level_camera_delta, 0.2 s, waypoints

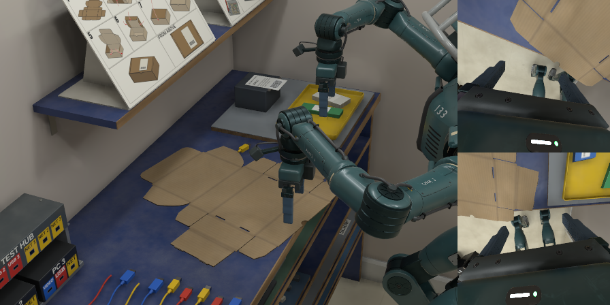R 227 836 1619, 0 100 0, 29 0 96, 110. L 111 912 1274, 0 100 0, 29 0 96, 110. Base. Camera 1851, -2 52 85, 100 4 0

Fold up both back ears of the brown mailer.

R500500499 L500500499 B499512490
